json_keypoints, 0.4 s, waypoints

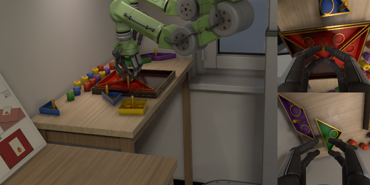R 565 -334 831, 5 1 -100, 23 97 2, 24, tips 19 -20 146, 18 20 146, -18 19 146, -18 -19 146. L 442 23 799, -2 -12 -99, 99 -13 0, 9, tips 18 12 147, 18 -13 147, -18 -8 146, -18 6 146. Base. Camera -202 1566 1340, 35 -87 -34, -94 -35 -6
{"right": {"points": [559.4, -335.1, 950.8, 560.3, -355.6, 830.6, 570.2, -312.9, 831.4], "thumb": [18.7, -20.0, 146.3], "index": [18.4, 19.8, 146.5], "middle": [-18.4, 19.4, 146.2], "ring": [-18.4, -19.4, 146.2]}, "left": {"points": [444.7, 38.1, 918.2, 456.5, 21.5, 799.1, 428.0, 25.3, 799.2], "thumb": [18.3, 12.1, 146.6], "index": [18.4, -12.7, 147.0], "middle": [-18.4, -7.8, 146.2], "ring": [-18.4, 6.5, 146.3]}, "base": [0.0, 0.0, 0.000]}

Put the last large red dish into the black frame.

{"right": {"points": [583.8, -332.5, 935.3, 575.6, -353.3, 815.4, 590.9, -311.6, 815.3], "thumb": [18.7, -20.0, 145.9], "index": [18.4, 20.9, 146.4], "middle": [-18.4, 19.5, 146.1], "ring": [-18.4, -19.5, 146.1]}, "left": {"points": [444.5, 38.4, 918.6, 464.5, 20.7, 799.4, 419.1, 26.7, 799.7], "thumb": [18.3, 20.6, 146.6], "index": [18.4, -22.5, 146.5], "middle": [-18.4, -19.3, 146.7], "ring": [-18.4, 19.4, 146.7]}, "base": [0.0, 0.1, 0.000]}
